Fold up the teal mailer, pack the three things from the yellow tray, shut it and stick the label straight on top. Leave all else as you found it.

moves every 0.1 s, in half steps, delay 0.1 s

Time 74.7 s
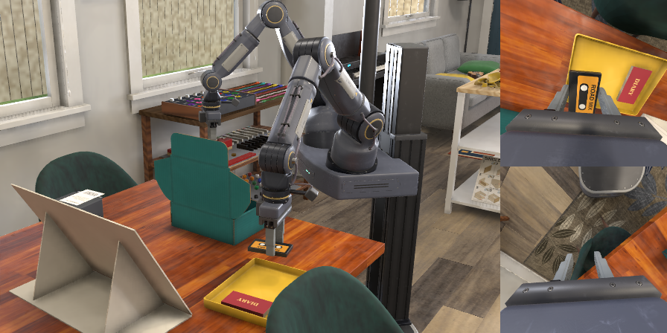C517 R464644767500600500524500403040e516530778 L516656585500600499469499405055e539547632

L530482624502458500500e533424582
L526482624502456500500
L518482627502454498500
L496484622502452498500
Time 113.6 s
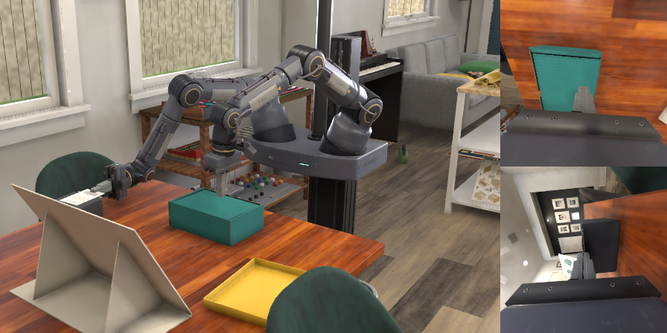C517 R376658682450503413502600502000e443590737 L479645643493600505440500420000e537558683

hold
hold
R502482500
R509458505
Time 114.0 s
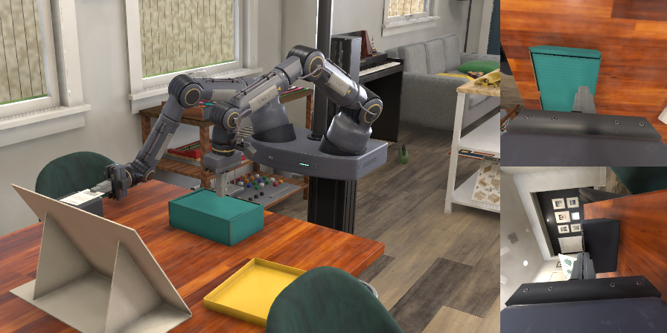C517 R376658682450503414502600503000e443590737 L479645643493600505440500420000e537559683

R541442515500502500500
R572442518500504500500
R601464514500504500500
R619488512500506500500
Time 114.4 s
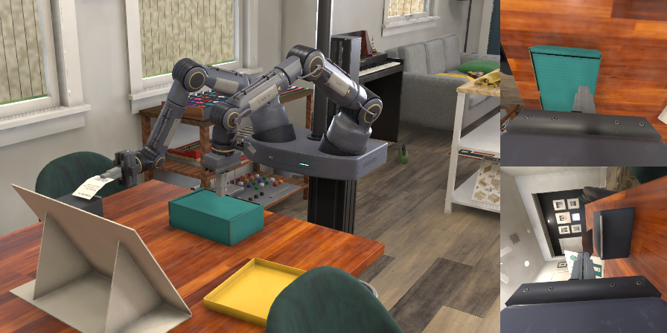C517 R387646686448503415502600503000e447577737 L479645643493600505440500420000e537559683

R630504511500506500500
R629504513500506502500
R629504513500506502500 L498502496
R628506511500506500500
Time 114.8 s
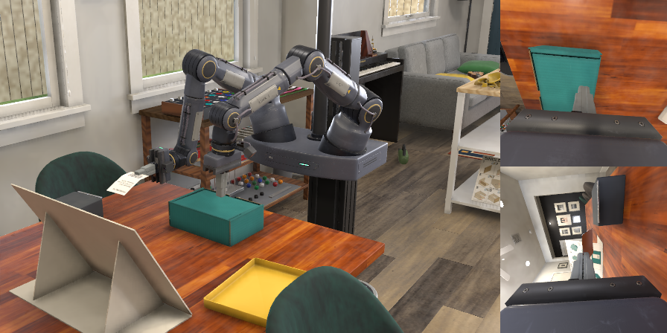C517 R413646689444503417502600503000e456568732 L479645643493600505440500420000e537559683

R632506505500506500500
R629504499500506500500
R629506483502506500500
R623506464
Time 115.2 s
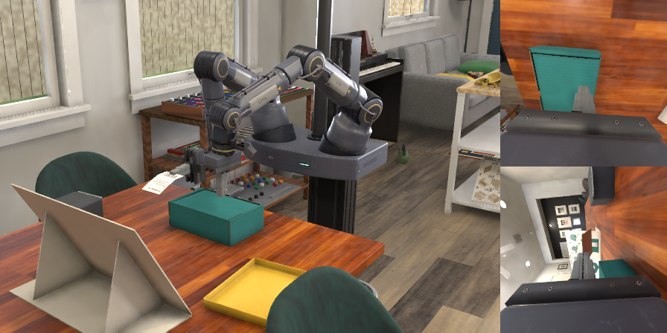C517 R441646690441504420503600503000e466568726 L479645643493600505440500420000e537559683

R617508445500502502500
R612506432
R610508422
R597508429e565504479
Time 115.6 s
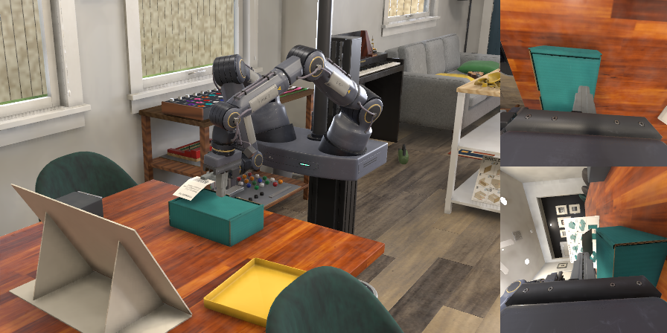C517 R465646679439503421502600503000e480570718 L479645643493600505440500420000e537559683

R564506451e540502488
R522504480
hold
hold
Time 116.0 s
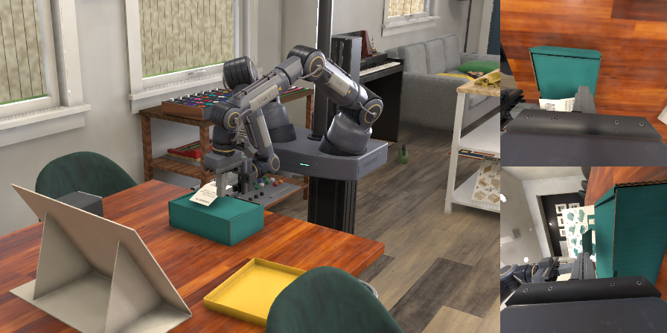C517 R477647671439503421502600503000e488571715 L479645643493600505440500420000e537559683

hold
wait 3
R498502498
hold
hold
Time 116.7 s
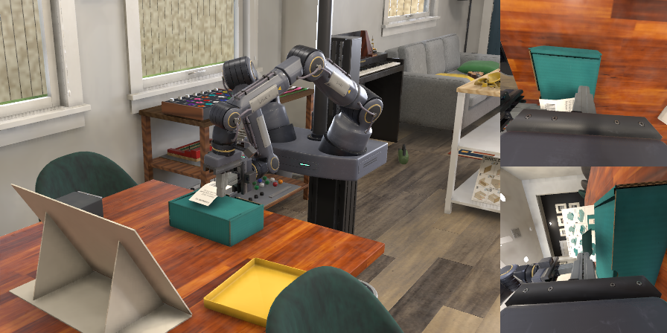C517 R476647671439503420502600503000e488571715 L479645643493600505440500420000e537559683

hold
R496514498504498496500 L462514530491498495500e472480547
R496524496509496491500 L429524560483496490500
R494526497511498489500 L422536566487498490500
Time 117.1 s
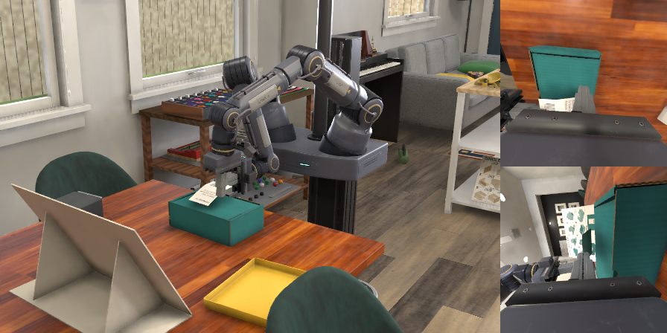C517 R476647670440504420502600504000e488571715 L477646645494600503440499420000e535559685

R496522498511500491500 L443542540
R498518496509500495500 L468546518
L485540506
R500506498 L496536498
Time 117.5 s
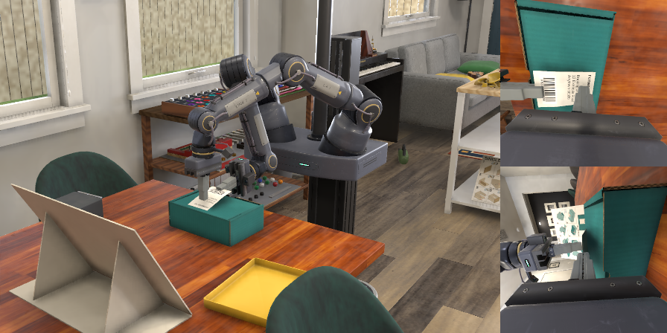C517 R476651670441514420508599511000e486570716 L465653655499600497441497419000e525566693

R500504498500500500510 L498532498
L496520496
hold
hold
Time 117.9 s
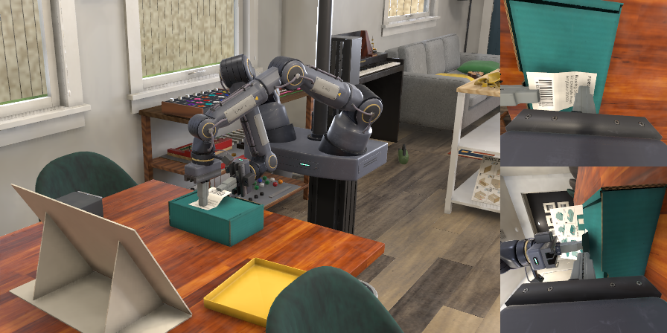C517 R476652670441514420508599511000e486570716 L465657655498600497441497419000e524568692

hold
R498504498
R500504500
R514502520
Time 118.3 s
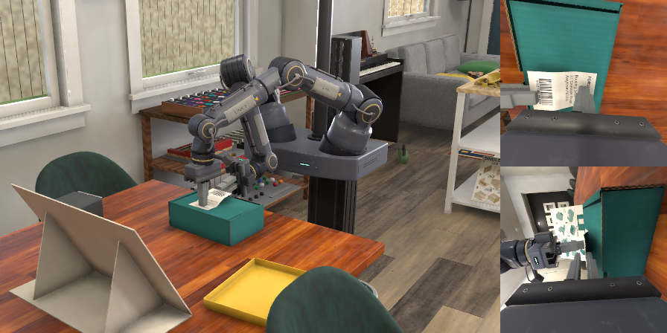C517 R476652670441514420508599511010e486570716 L465657655498600497441497419000e524568692

R529498544
R534492574504500496500
R520486589509500495500e501480508 L496514498
R484484589509500493500 L496498498
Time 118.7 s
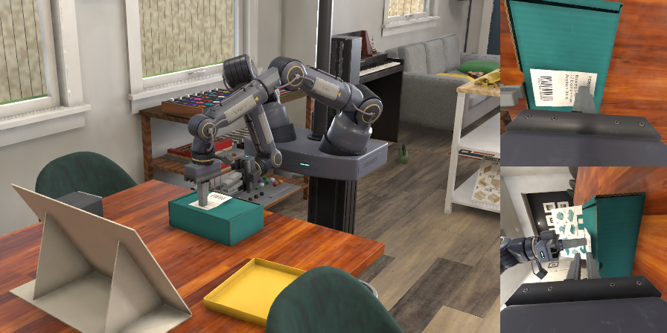C517 R481651679442515420509599512010e488570715 L465657655498600497441497419000e524568692

R446486582509500493500 L500484500
R425486576509500493500 L514488520
R421486574509500493540e441464540 L528504539
R419486571509502493540e438464547 L521522531
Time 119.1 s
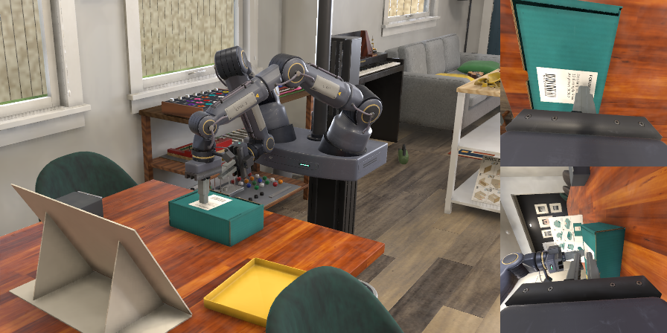C517 R473647697443524421514597519010e480563721 L466655657498600497441497419000e525564693

R417486571509502493540e439460555 L507528509
R416488569509500493540e442456566 L498524498
R422490562509500495540e450456569 L498514496
R451494539506502497500e470470547 L498500496
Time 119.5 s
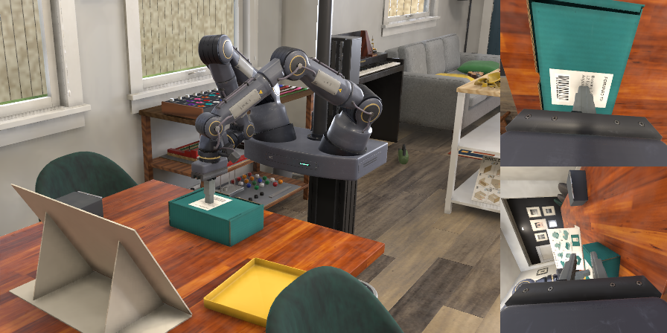C517 R456643713444531423519595525034e467554733 L469658661498600497441496420000e526561695

R480498514 L502486500
L514488518
L526502535
L521520529
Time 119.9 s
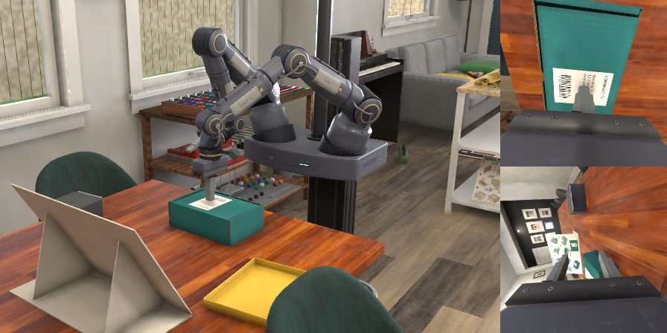C517 R450642718444534424520594527059e464550739 L471656663498600497441497419000e527558696

L507528509
R498504496 L500524498
L498514496
L498500496
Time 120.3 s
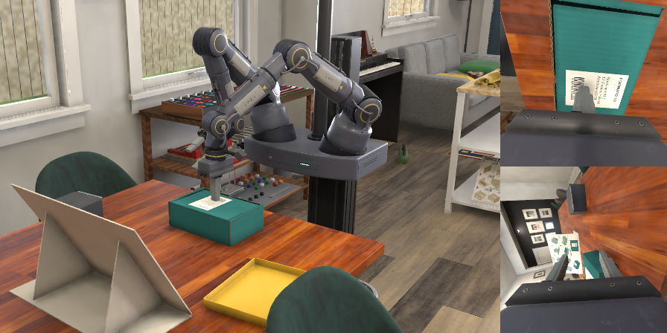C517 R450642718444534424520594527059e464550739 L473658667498600497441496419000e528556697

L500486498
L512488516
L523502531
L517520524
